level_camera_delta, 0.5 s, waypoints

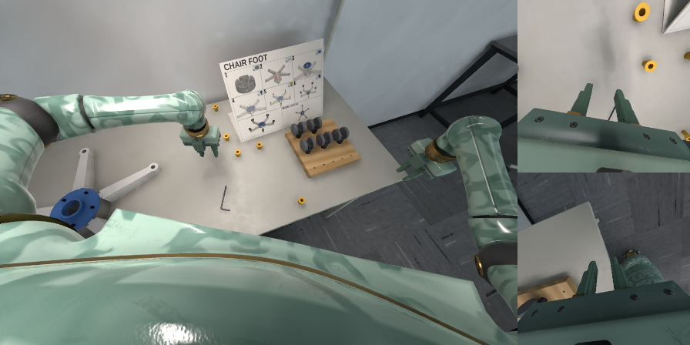R 499 525 269, 0 100 0, 24 0 -97, 24. L -181 524 351, 0 100 -1, 100 0 -3, 40. Base. Camera 617, 0 89 46, 100 0 0

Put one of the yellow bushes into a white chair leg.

R500500500 L588518512500518499500 B500500500
